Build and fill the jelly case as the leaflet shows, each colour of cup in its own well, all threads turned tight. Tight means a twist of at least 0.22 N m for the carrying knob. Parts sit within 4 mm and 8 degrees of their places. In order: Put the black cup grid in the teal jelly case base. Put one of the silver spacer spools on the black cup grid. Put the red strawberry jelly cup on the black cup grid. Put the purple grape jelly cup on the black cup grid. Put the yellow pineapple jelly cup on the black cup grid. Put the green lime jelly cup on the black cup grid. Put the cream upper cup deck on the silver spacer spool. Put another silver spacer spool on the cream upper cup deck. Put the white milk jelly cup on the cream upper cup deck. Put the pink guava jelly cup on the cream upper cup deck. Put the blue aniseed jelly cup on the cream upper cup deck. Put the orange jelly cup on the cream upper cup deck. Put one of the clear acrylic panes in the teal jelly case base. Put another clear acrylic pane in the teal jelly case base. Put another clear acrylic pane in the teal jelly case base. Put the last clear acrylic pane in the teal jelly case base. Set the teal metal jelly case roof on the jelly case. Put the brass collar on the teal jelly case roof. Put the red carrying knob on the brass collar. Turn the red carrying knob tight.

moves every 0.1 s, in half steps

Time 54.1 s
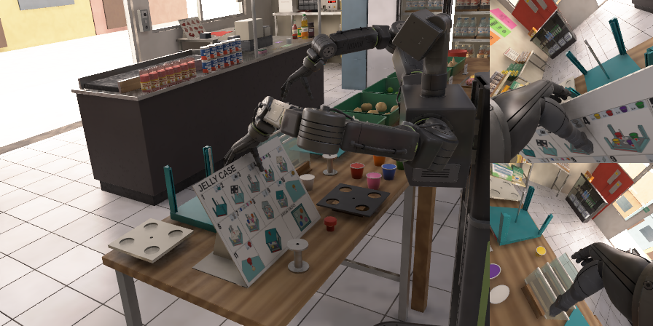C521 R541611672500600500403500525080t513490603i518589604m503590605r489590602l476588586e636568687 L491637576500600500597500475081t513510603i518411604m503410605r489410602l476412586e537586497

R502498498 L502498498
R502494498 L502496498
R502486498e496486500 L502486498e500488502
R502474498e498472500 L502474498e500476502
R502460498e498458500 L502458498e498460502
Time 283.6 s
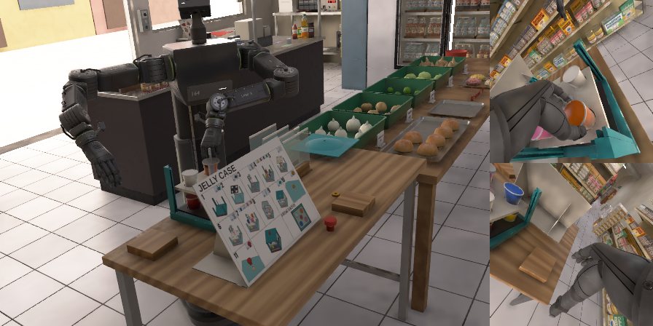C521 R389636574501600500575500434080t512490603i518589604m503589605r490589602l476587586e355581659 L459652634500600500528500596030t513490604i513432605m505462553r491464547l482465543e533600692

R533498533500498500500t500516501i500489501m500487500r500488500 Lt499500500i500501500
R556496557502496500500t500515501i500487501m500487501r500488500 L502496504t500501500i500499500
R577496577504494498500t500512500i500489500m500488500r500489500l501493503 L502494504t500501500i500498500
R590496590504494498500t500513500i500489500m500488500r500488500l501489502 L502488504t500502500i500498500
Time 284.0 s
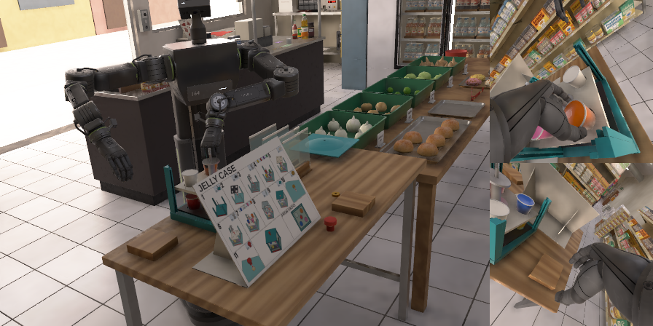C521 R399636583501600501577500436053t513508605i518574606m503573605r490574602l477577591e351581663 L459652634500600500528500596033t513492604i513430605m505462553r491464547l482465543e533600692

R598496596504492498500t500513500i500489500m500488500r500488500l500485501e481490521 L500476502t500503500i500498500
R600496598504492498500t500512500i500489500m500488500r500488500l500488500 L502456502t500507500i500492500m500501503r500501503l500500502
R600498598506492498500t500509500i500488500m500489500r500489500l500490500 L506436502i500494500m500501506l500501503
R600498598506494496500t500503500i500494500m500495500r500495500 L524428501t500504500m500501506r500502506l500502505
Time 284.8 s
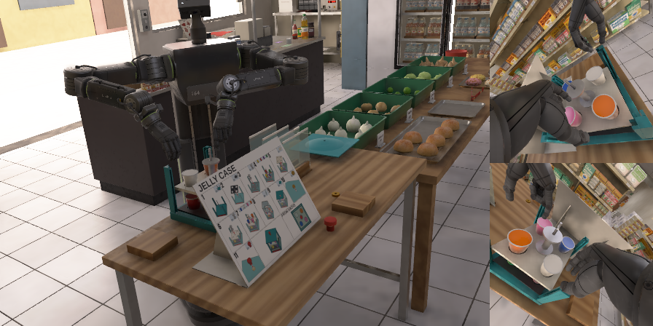C521 R433636616503600507582502442020t512524604i517556605m503556605r490556602l477558592e350578664 L473636634500600500525500597043t513499604i513423605m505464562r491466554l482467548e542591696

R602498597504492498500e540482466 L636496502502492500500r500500502l501500501
R602498595504492496500e546478462 L640498502502490500500l500500501
R602498595504494496500e558474457 L640498502500490498500r500500501l500500501
R602498595506494496500 L640498502500490498500r500501501
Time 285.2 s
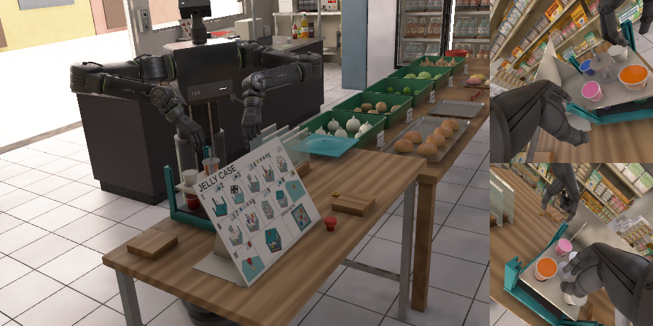C521 R451636632504600509584502446020t512523605i517556605m503556605r490556602l477558592e358575658 L497636633500600500519500598043t513499604i513423605m505464562r491466555l482467550e556590707

R602498595506494498500 L640498500500490498500
R602498595506492498500 L640498500500490500500
R602498595504492496500 L638500500500490500500
R602498595504492496500e606492455 L638500502500490500500e538494554
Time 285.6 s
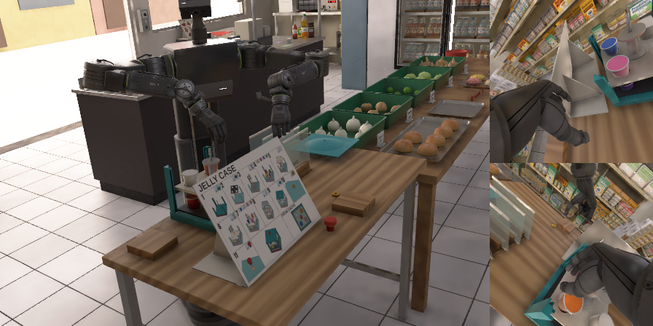C521 R469636648504599512586503450020t512523605i517556605m503556605r490556602l477558592e372573650 L521636633500600501513499599043t513499604i513423605m505464562r491466556l482467550e565590718

R600500594504494496500e616492461 L638498502500490500500
R600502596506494496500 L638496500498492498500
R598504596506494496500 L638498500500492498500
R596508598506492496500 L638500500500490498500
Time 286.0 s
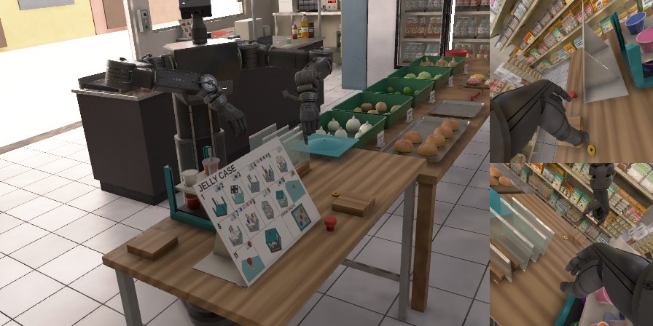C521 R487636664504599516588503453020t512523605i517556605m503556605r490556602l477558592e392572643 L546636633500600501508499600043t513499604i513423605m505464562r491466556l482467550e570590727

R594508598504492496500 L636498500500490500500
R594510600504494496500e632518500 L628498502498490500500
R592512600504494496500e634518512 L610498501
R592512600504494496500 L580498502500494498500
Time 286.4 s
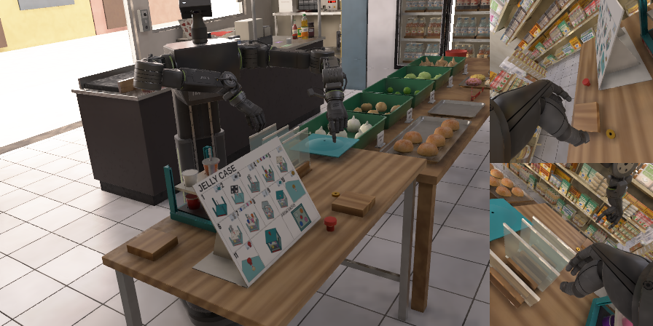C521 R503638681505598518590504457020t512523605i517556605m503556605r490556602l477558592e415575643 L567636632499600500504500600043t513499604i513423605m505464562r491466556l482467550e571590730

R590512600506492496500 L544498502500496498500
R584508592
R573508579504494498500e596518536
R553506558502496498500
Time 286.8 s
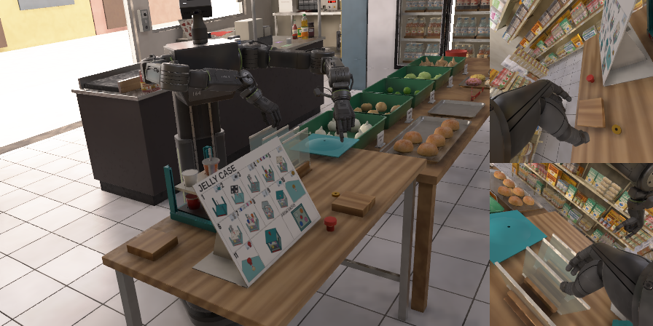C521 R518640696505598521592504460020t512523605i517556605m503556605r490556602l477558592e436579648 L571636632500600500502500600043t513499604i513423605m505464562r491466556l482467550e571591730

R529504533 L496498502
hold
hold
hold
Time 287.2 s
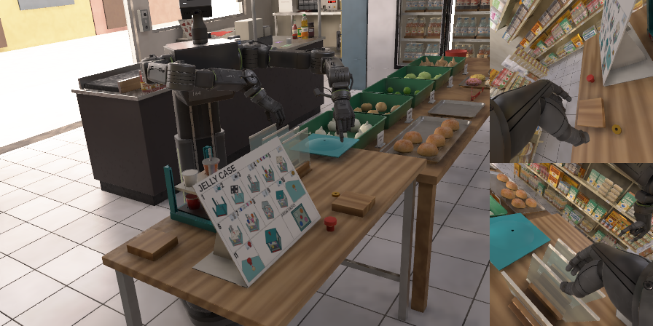C521 R521641699505598521592504461020t512523605i517556605m503556605r490556602l477558592e441580650 L571636632500600500502500600043t513499604i513423605m505464562r491466556l482467550e571591730

hold
hold
hold
R496498500 L496498502
R494498498 L492498500
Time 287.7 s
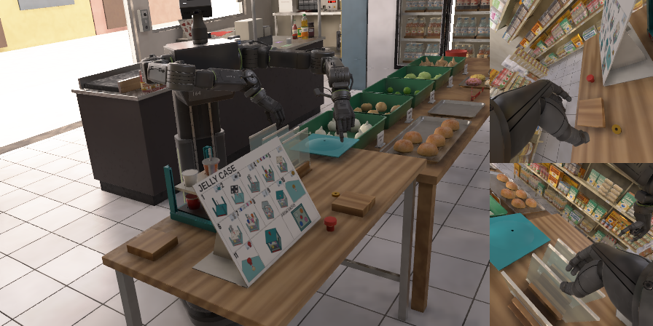C521 R521641699505598521592504461020t512523605i517556605m503556605r490556602l477558592e440580650 L571636632500600500502500600043t513499604i513423605m505464562r491466556l482467550e571591730

hold
hold
hold
hold
R496510498
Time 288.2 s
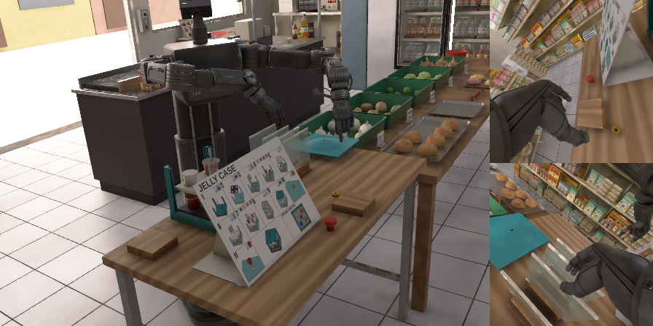C521 R520641698505598521592504461020t512523605i517556605m503556605r490556602l477558592e440580650 L571636632500600500502500600043t513499604i513423605m505464562r491466556l482467550e571591730

R494522496
R494536494
R496542494 L498498502
R496544496
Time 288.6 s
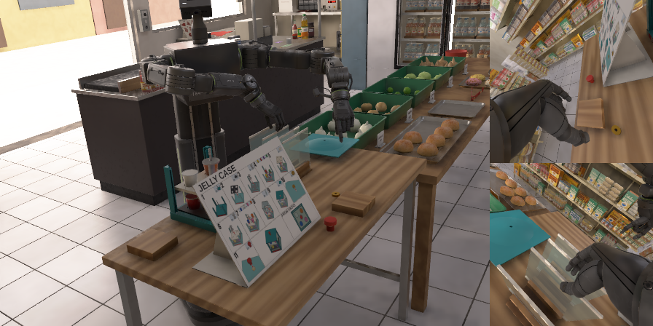C521 R520646697505598521592504461020t512523605i517556605m503556605r490556602l477558592e440583650 L571636632500600500502500600043t513499604i513423605m505464562r491466556l482467550e571591730

R496540500
R496530502
R496522502
hold
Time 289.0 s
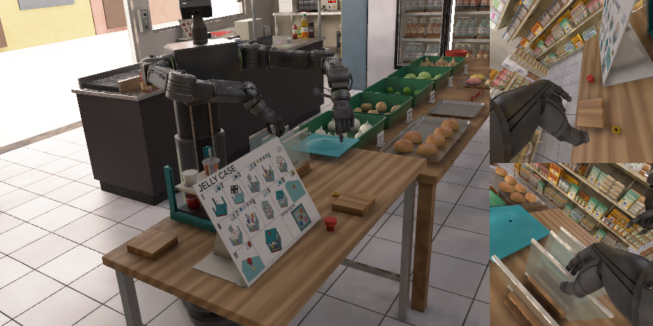C521 R520652697505598521592504461020t512523605i517556605m503556605r490556602l477558592e440588650 L571636632500600500502500600043t513499604i513423605m505464562r491466556l482467550e571591730

hold
hold
Rt500503500i500497500m500497500r500497500l500497500
Rt500505500i500495500m500495500r500495500l500495500
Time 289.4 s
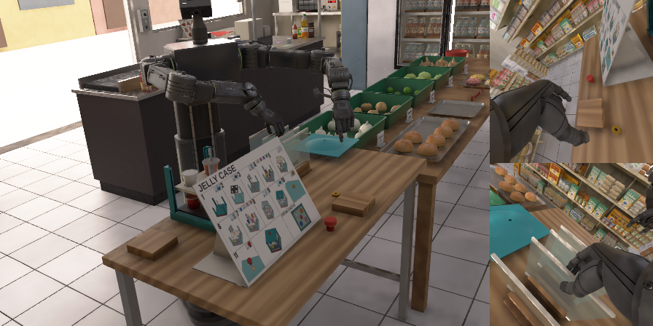C521 R520653697505598521592504461017t512524605i517554605m503555605r490555602l477557592e440588650 L571636632500600500502500600043t513499604i513423605m505464562r491466556l482467550e571591730

Rt500505500i500495500m500495500r500495500l500495500
Rt500505500i500494500m500494500r500495500l500495500
Rt500505500i500494500m500494500r500495500l500495500
Rt500505500i500494500m500494500r500494500l500494500
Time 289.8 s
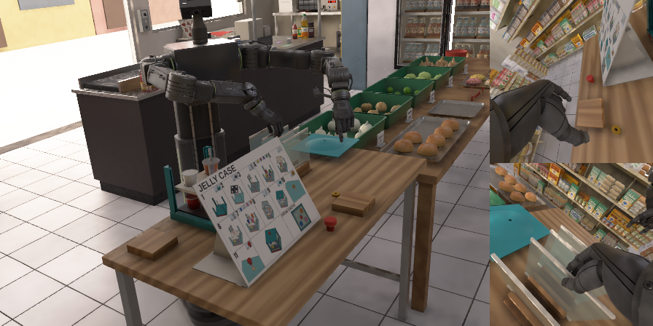C521 R520653697505598521592504461004t513530605i517547606m503547606r490548602l477550592e440588650 L571636632500600500502500600043t513499604i513423605m505464562r491466556l482467550e571591730

Rt500505500i500494500m500494500r500494500l500494500
Rt500502499i500498499m500499499r500493500l500493500
Rt501507498i500496498m500500499
Rt501511495i500494497m500499498
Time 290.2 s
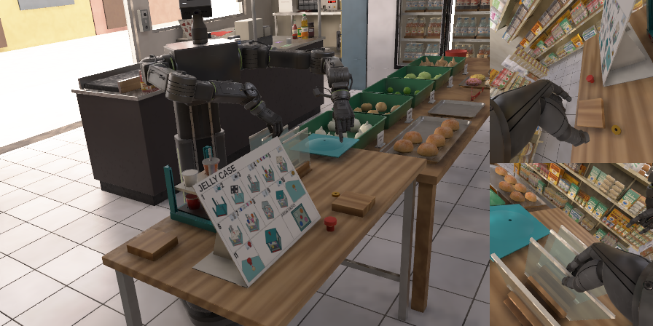C521 R520653697505598521592504461001t513532605i518546606m503545605r490541603l476543592e440588650 L571636632500600500502500600043t513499604i513423605m505464562r491466556l482467550e571591730

Rt501512495i499493497
Rt501512496i499491497m500498499r500498499
Rr500497499l500499500
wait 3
R498488500e504486502
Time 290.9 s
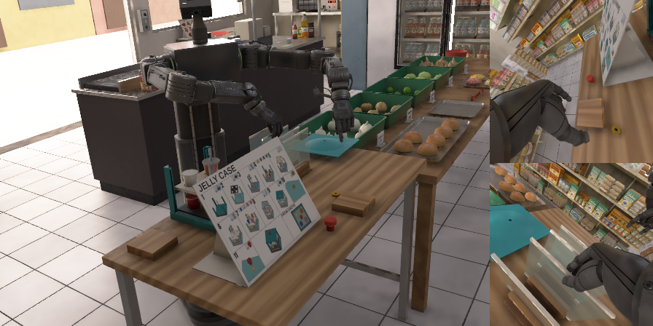C521 R520653697505598521592504461000t513532605i518546606m503544604r489540603l476541592e440588650 L571636632500600500502500600043t513499604i513423605m505464562r491466556l482467550e571591730

R498476500t500510496i500492497
R496462498m500499500
R494452494500502500500i499493497
R491440486t500510497
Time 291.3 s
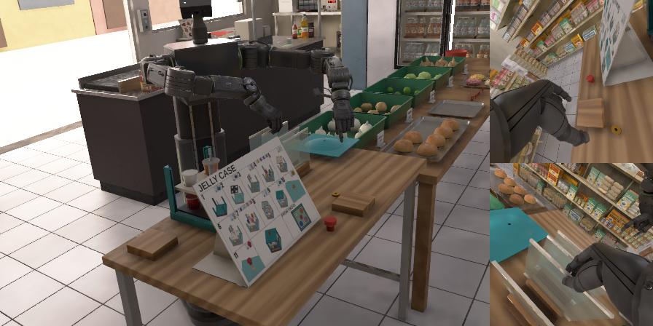C521 R519646696505598521592504460000t513532604i518546606m503544605r489540603l476541592e439584650 L571636632500600500502500600043t513499604i513423605m505464562r491466556l482467550e571590730

R487428477500502500500
R483416469500502498500e464444488
R480406463500504498500e454434488
R476398455i500494498e446430490
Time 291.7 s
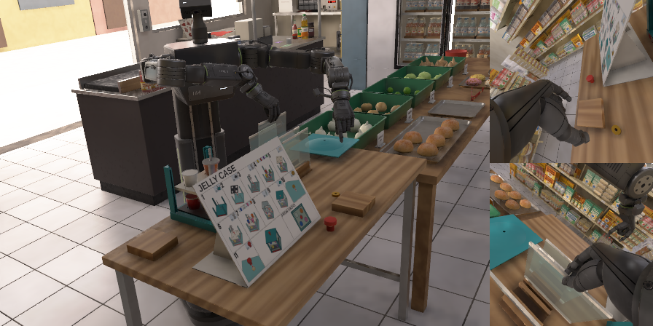C521 R517632690507598521591503459000t513532605i517545605m503544605r489540603l476541592e433575648 L571636632500600500502500600043t513499604i513423605m505464562r491466556l482467550e571590730

R472392447500506500500
R468388443
R467386438498506500500
R465390434498506500500
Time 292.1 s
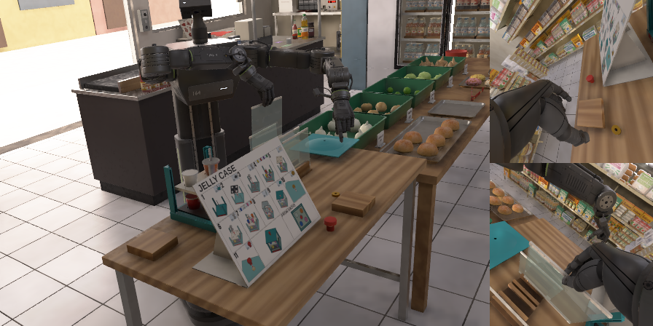C521 R512613680508598520590502456000t513532605i518546606m503544605r489540603l476541592e422564646 L571636632500600500502500600043t513499604i513423605m505464562r491466556l482467550e571590730

R463396428498506500500
R461408422500506500500t499509497
R458422416500506500500e434482499
R454438408500506500500e436490499
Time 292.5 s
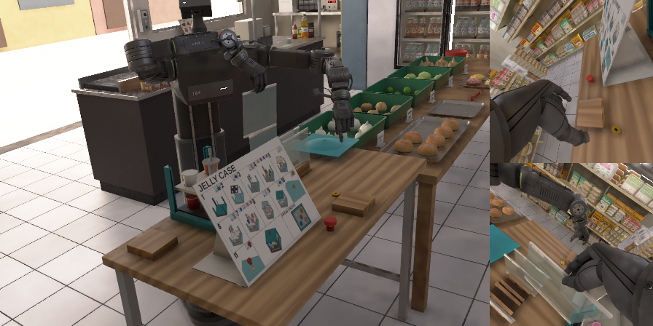C521 R506598666508598520588502453000t513532605i518546606m503544605r489540603l476541592e411559646 L571636632500600500502500600043t513499604i513423605m505464562r491466556l482467550e571590730

R452452402500506500500
R449468394498506500500
R445482387498506500500
R443496383498506500500
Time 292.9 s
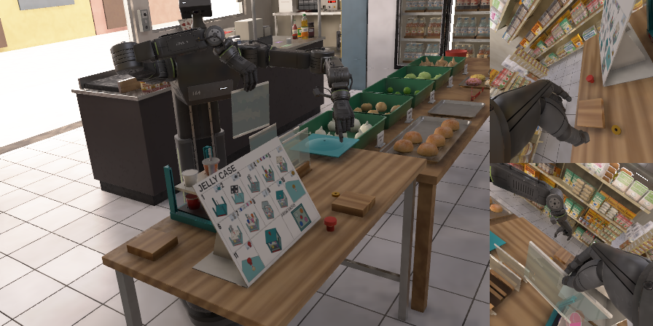C521 R497592647509598519586502449000t513532605i518546606m503544605r489540603l476541592e400560645 L571636632500600500502500600043t513499604i513423605m505464562r491466556l482467550e571590730

R443506381500506500500
R443516381500506500500e456530498
R443522381498508500500
R445526387
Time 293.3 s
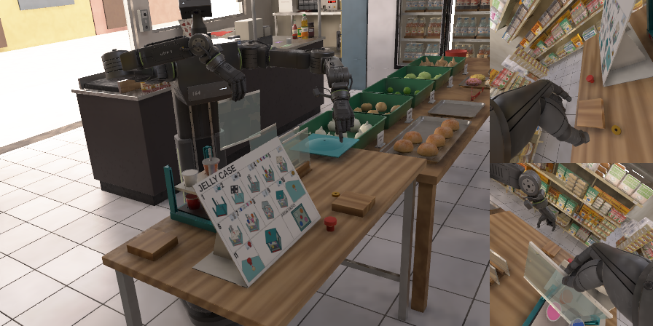C521 R488595626510598519584501446000t513532605i518546606m503544605r489540603l476541592e391565645 L571636632500600500502500600043t513499604i513423605m505464562r491466556l482467550e571590730

R449530394498506500500
R454530406498506498500
R460530416t498509497
R463528426498506500500
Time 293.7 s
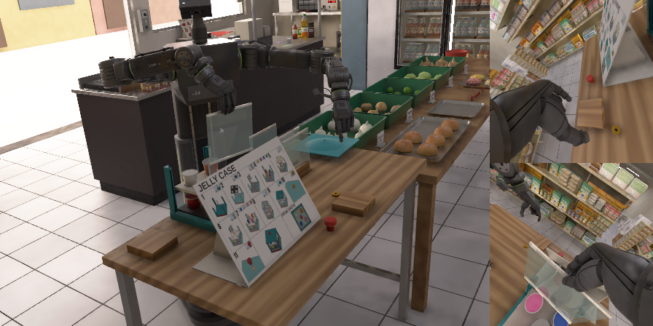C521 R480601610512598518583501444000t513532605i518546606m503544605r489540603l476541592e388571644 L571636632500600500502500600043t513499604i513423605m505464562r491466556l482467550e571590730

R469526437
R480516459
hold
R496500498
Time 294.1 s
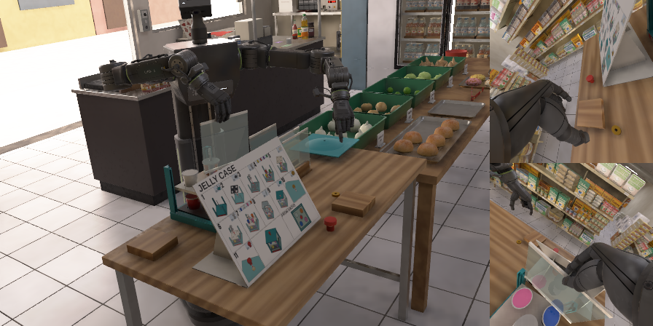C521 R477604603511598518582501443000t513532605i518546606m503544605r489540603l476541592e388574644 L571636632500600500502500600043t513499604i513423605m505464562r491466556l482467550e571590730

hold
hold
hold
hold
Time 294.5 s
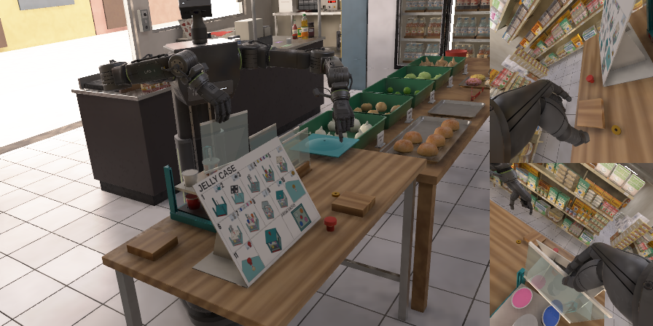C521 R477604603511598517582501443000t513532605i518546606m503544605r489540603l476541592e388574644 L571636632500600500502500600043t513499604i513423605m505464562r491466556l482467550e571590730

R500496504
hold
hold
hold
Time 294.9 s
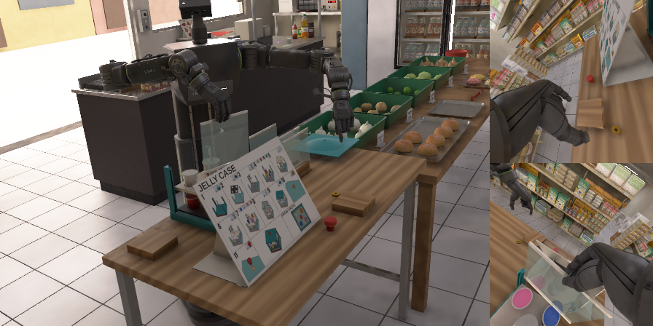C521 R477604603511598517582501443000t513532605i518546606m503544605r489540603l476541592e388574644 L571636632500600500502500600043t513499604i513423605m505464562r491466556l482467550e571590730

hold
R500496502
R504492504500502500500
R506488504r501497498
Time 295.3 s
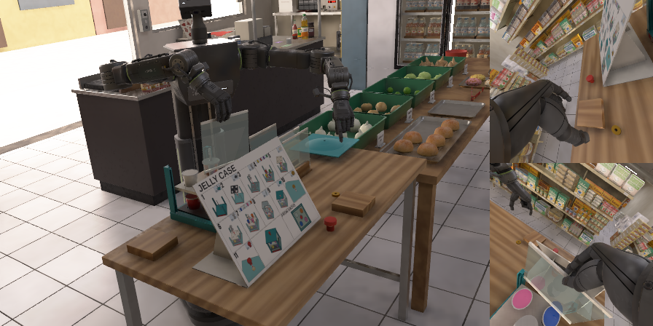C521 R478603603512598517582501442000t513532605i518546606m503544605r489540603l476541592e388573644 L571636632500600500502500600043t513499604i513423605m505464562r491466556l482467550e571590730

R506490504
R506494504500502500500
R506500504
R504506504
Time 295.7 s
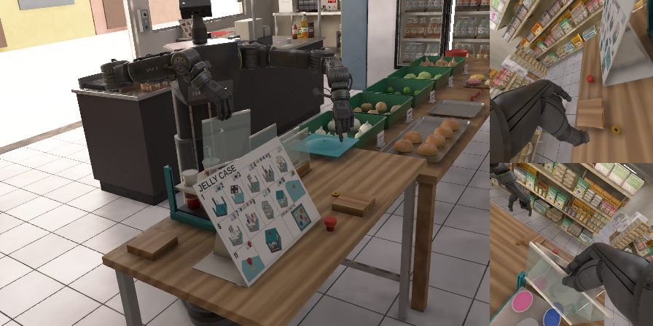C521 R479603603512598517581501441000t513532605i518546606m503544605r489540602l476541592e389573644 L571636632500600500502500600043t513499604i513423605m505464562r491466556l482467550e571590730

R504508502e508500498
R506508502e506498500
R508506500500498498500
R510504500500496500500
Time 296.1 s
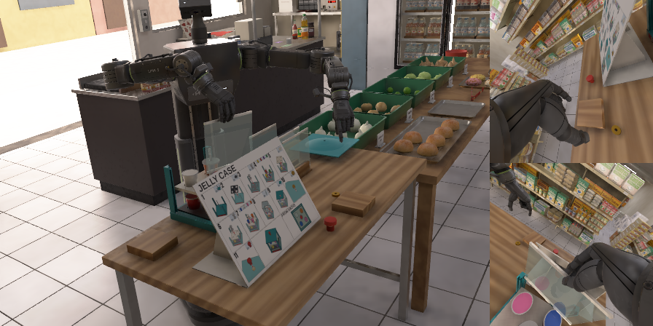C521 R480605603512598518581501442000t513532605i518546606m503544605r489540602l476541592e390573644 L571636632500600500502500600043t513499604i513423605m505464562r491466556l482467550e571590730

R512500501500494500500
R512498501500492500500
R512498499500492500500
R512498497500488500500t497509496r501499499
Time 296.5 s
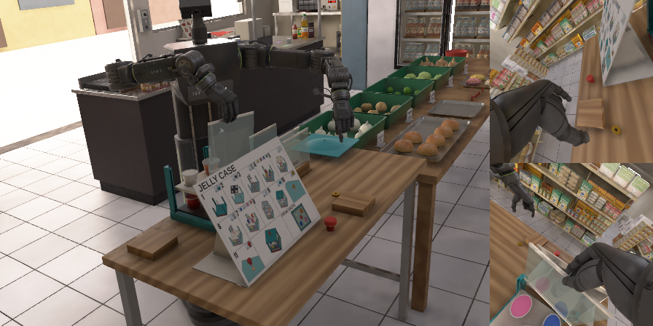C521 R483605603511598518584501446000t513532605i518546606m503544605r489540602l476541592e393573643 L571636632500600500502500600043t513499604i513423605m505464562r491466556l482467550e571590730

R510498496500486500500
R510500494498484498500
R510498494498484498500
R510498492500484500500t498510497r500499500
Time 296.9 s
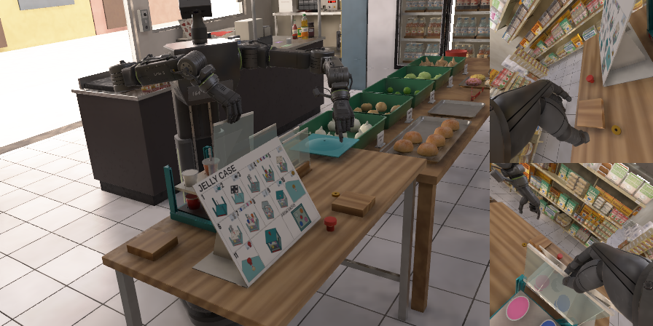C521 R485605601510598519589500454000t512532604i518545606m503544605r490541602l476541592e397574642 L571636632500600500502500600043t513499604i513423605m505464562r491466556l482467550e571590730

R508500494500486500500
R504502496500490500500
R500506498500494500500
R496508502
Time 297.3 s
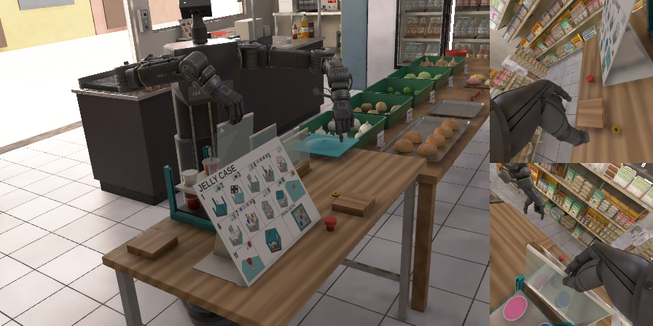C521 R486605600508598519591501459000t512532605i518545606m503544605r490541603l476541592e400575642 L571636632500600500502500600043t513499604i513423605m505464562r491466556l482467550e571590730

R494510504
R492512504
R492512502
R494512502
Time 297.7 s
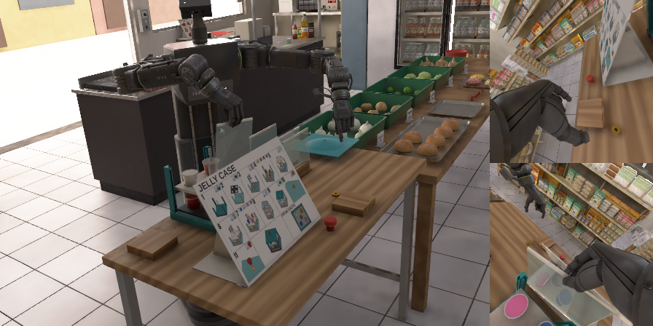C521 R485607600508598519591501459000t512532605i518545606m503544605r490541603l476541592e399577642 L571636632500600500502500600043t513499604i513423605m505464562r491466556l482467550e571590730

R498498502t499509497m500498499r500498499
hold
hold
R498496502
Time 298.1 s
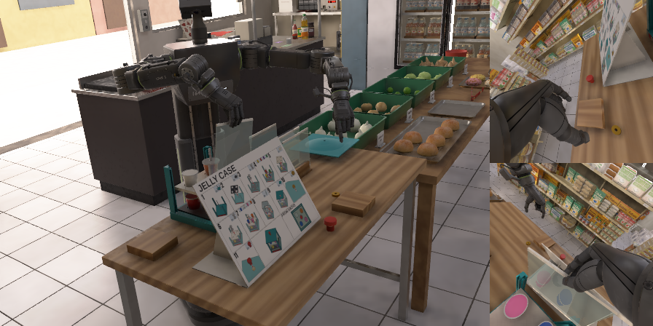C521 R485607600508598519591501459000t512532605i518545606m503544604r489541602l476541592e399577642 L571636632500600500502500600043t513499604i513423605m505464562r491466556l482467550e571590730

hold
hold
R498492502
R498484502
